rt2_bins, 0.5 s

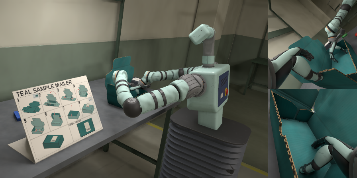R 556 -55 794, -4 9 -99, 86 52 2, 70, tips 13 -3 104, 17 79 105, 4 80 104. L 539 139 949, 30 -45 -84, -46 71 -54, 54, tips 12 -6 105, 17 -72 106, 4 -74 105. Base. Camera -280 1414 1441, 47 -82 -32, -84 -53 14

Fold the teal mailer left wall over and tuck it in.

0 128 128 128 128 128 128 38 128 127 127 128 129 128 128 128 128 129 177 122 110 116 160 125 128 127 127 128 130 128 128 131 128 128 128 128
